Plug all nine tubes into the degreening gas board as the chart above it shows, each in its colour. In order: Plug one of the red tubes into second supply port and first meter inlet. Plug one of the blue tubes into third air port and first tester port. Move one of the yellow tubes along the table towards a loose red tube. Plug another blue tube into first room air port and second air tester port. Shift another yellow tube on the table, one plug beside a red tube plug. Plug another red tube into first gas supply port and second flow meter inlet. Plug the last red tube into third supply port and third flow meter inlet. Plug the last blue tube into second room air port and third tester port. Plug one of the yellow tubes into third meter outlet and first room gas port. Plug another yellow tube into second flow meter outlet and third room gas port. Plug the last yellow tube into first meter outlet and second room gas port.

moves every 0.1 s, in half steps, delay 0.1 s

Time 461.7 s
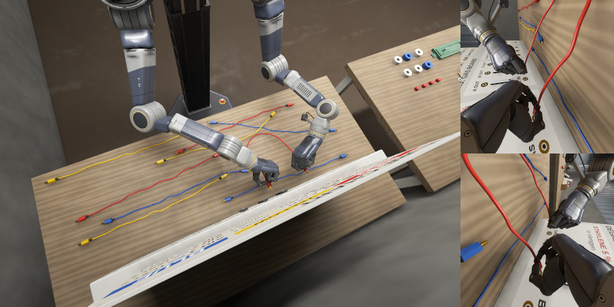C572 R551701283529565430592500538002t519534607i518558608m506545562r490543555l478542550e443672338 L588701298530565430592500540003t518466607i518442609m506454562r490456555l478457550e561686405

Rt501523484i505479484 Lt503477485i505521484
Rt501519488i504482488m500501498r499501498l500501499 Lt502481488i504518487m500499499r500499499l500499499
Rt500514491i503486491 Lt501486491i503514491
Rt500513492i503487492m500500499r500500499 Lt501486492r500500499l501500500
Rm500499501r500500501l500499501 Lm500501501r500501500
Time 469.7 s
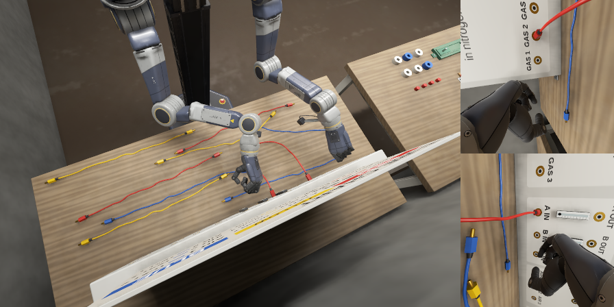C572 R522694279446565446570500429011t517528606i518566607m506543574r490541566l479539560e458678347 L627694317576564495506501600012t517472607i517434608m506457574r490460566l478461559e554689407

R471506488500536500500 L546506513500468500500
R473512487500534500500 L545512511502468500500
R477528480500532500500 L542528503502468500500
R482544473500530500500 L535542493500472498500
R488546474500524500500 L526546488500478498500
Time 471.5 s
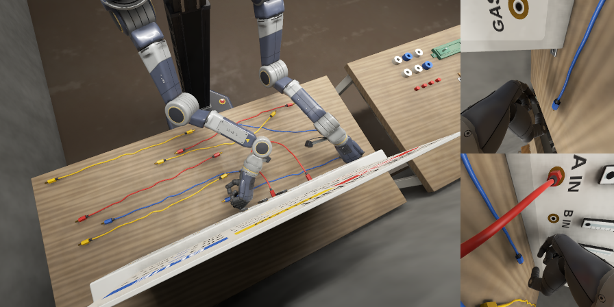C572 R513706272428564474534501406011t517528606i518566607m506543574r490541566l479539560e471670344 L643706318572565525467501594012t517472607i517434608m506457574r490460566l478461559e558683395

R494528499504500501500 L494526501509498502500
R491554496509498504500 L492550502513496503500
R493554497509498502500 L494552499511498502500
R496540499t500504500i500496500 L496538501t500496500i500504500
R496522503t500505500 L496520503t500495500i501505500
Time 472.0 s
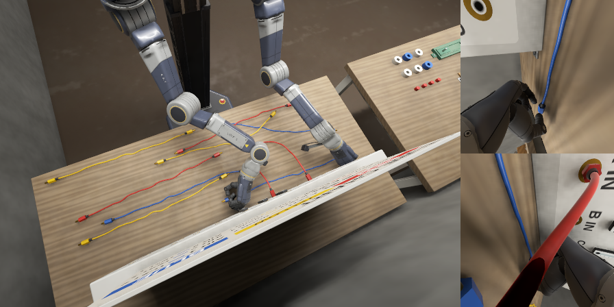C572 R512716271427564477535506406011t517528606i518566607m506543574r490541566l479539560e472670345 L643716318570564531465493593012t517472607i517434608m506457574r490460566l478461559e558682394

R498508502500498500500i500495500 L496508503i501505500
Ri501495500 Li501505500
R496504503 L498504502i500505500
R496506503t501502500i501495500 Lt500499500i500506500
Rt501501498i501497498l500500499 Lt501499498i501504498
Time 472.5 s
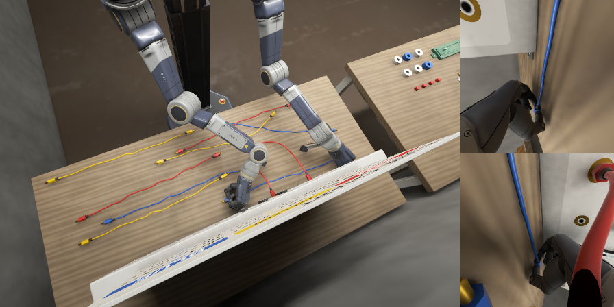C572 R512718271427564476535506407004t517533606i518561608m506543574r490541566l479539560e472670345 L642718318571564530465494594005t517468607i518440608m506457574r490460566l478461559e558682394

Rt502510494i502490494m500500498r500500498l500500498 L499504504502498502500t501490494i502510494m500500497r500500497l501500498
Rt502517490i503483489m500500497r500500497l500500497 Lt502482489i504517488
Rt502519490i503482490m500500497 Lt502481489i504518488m500500497r500500497l501499497
Rt502519490i503482490m500500497r500500497l501500497 Lt502479488i504519488m500500497r500500497
Rt502519489i503481489m500500497r500500497 Lm500500497r500500497l501500498
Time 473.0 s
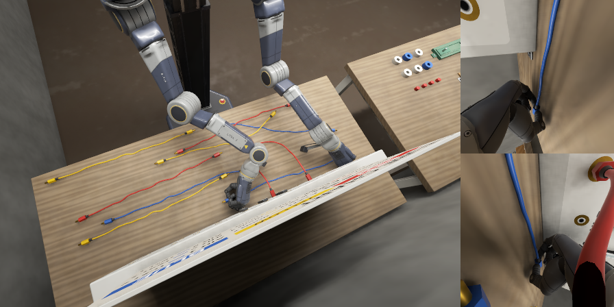C572 R512718271427564476535505407002t518534606i520559607m506543571r490540563l479539557e472670345 L642718318570564531465493593003t518467606i518442607m506457571r490460563l479460557e558681394

R496500511t503523485i504478485m500500497l501501498 L495496507t503475484i505523484m500500497r500500497l500500498
R490482529502498502500t504525482i505476483m500500497r500500497l500500498 L485480526500502500500t503474482i505524482m500500497r500500497l500500498
R480464549500496502500t504527481i506475482m500500497l500500498e457532507 L475462546500506500500t504473481i506525481m500500497l500500498
R470456572500494500500t504527480i506475481m500500497r499500497l500500498 L463454569500508500500t503477484i505522484m500500497r500499497l500499498
R464462589500490500500m500500497l500501498 L457460587500510500500m500500497l500499498
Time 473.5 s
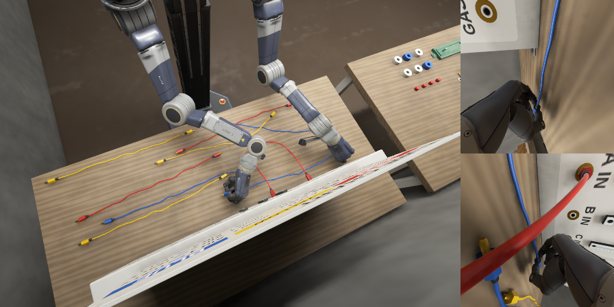C572 R510713278428564475538506408001t519534607i518559608m506543566r491540559l479540554e467674347 L639713325571564529468493594002t518466607i519442608m506457566r490460559l479460554e555685399

R459472598500490502500 L454470593500510500500t503474481i506524482l500499498
R459478598500490502500t502527479m500501498r500501499l500501499 L455478595500510500500t502472479i506525480m500499498r500499498
R459480597500490502500 L457480595502510500500l500499499
R459482597500490502500 L457480595502510500500m500498499r499499499
R459482598500490502500m500501500r500501499l500501499 L455480597500510500500r499498499
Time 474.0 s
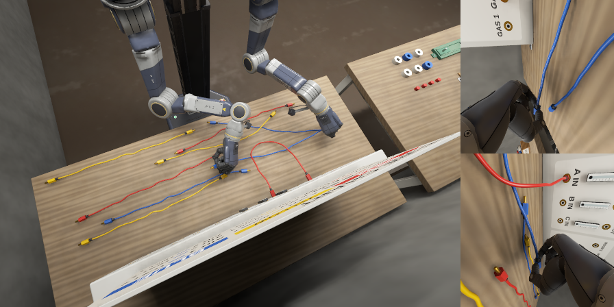C572 R500706305431564467547506412002t519535607i518559608m506544563r490541557l478541552e451688360 L627705351574564522478493597002t520466607i518442608m506456563r490459556l478458551e543694421

R461474596500488500500 L456474593500512500500
R466458589500486500500 L459458586500514500500
R473442575500484502500r500502499 L464440571500516500500
R484424550500482502500 L473424545502520502500
R496420528500480502500 L482420522502520502500
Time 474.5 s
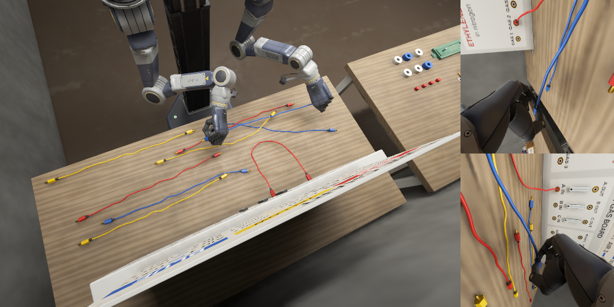C572 R491694328436565458559506420002t519535607i518559608m506545563r490543556l478542551e441694377 L616694373576564510492493599003t520466607i518442608m506454563r490457556l478458551e530695440

R502432512500484502500 L491432506500514500500
R503452504500490502500 L498452500500510500500
R500476502t501523483i505478484m500500499l500500499 L498476500t501475481i506524482
Rt500519487i504481488m500501498r499501498l500501498 L498492502t500479485i505520486m500500499r500499499l500500499
Rt499515490i503485491 Lt499483488i504517489m500500498r500499498l500499498
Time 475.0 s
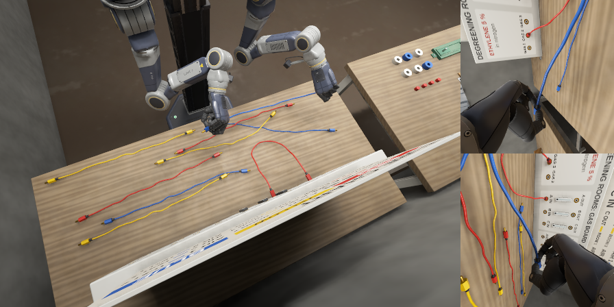C572 R492681330441564452567507426002t519535607i518559608m506545563r490543556l478542550e445692371 L614681374577564502503493600003t520466607i518442608m506454563r490457556l478458551e534695433

Rt499513491i503487492r500500499l500501500 Lt498486491i503513492
Rr500500501l500500501 Lm500500499r500499500l501500500
Lm500500501r500500501
R500500498t501513492m500499501r500500501l501499501 L500500500
hold
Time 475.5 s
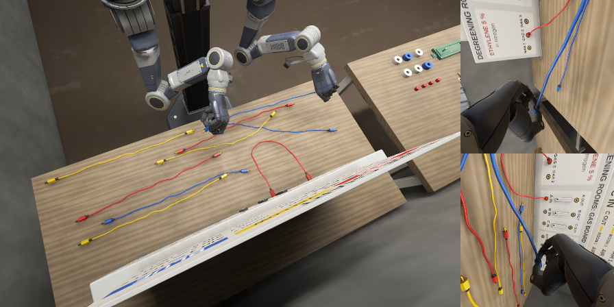C572 R492681330440564452567507426003t517534606i518559608m506546561r490544555l477543550e445692371 L614681374577564503503493600003t517466606i518442609m506454561r490456555l478458550e534695433

hold
hold
B500496500
B498487500
B497474500
